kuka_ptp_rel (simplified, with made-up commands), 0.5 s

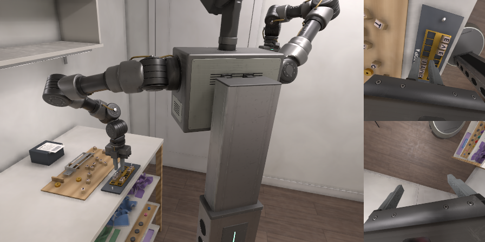R joints -18 135 23 113 -70 38 136, 419 -447 491, 0 0 -100, 0 100 0, 110. L joints 65 64 -116 124 -52 -34 -70, 280 387 52, 0 0 -100, -51 -86 0, 21. Torso joints 867. Base. Camera -763 423 742, 87 -29 -39, -29 -95 4

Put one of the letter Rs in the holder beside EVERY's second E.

R: PTP_REL {A1 -0.05, A2 0.02, A3 0.00, A4 -0.06, A5 0.01, A6 0.01, A7 -0.03}
L: PTP_REL {A1 4.40, A2 2.14, A3 3.34, A4 -7.28, A5 -2.59, A6 9.68, A7 35.62}
